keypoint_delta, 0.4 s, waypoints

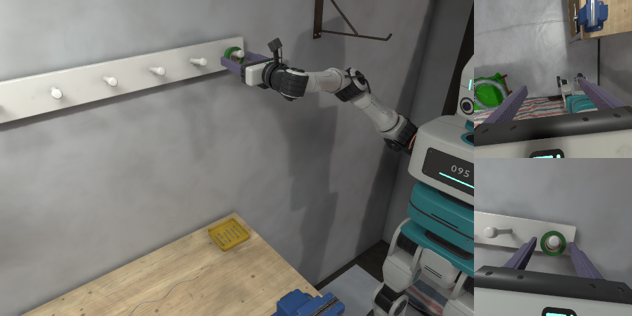R -15 235 985, -54 -7 84, 84 0 54, 79. L 518 386 415, 0 100 0, -55 0 84, 128. Camera 1777, -3 51 86, 100 6 0

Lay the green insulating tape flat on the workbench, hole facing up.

R496500507524499516476499484 L500500500
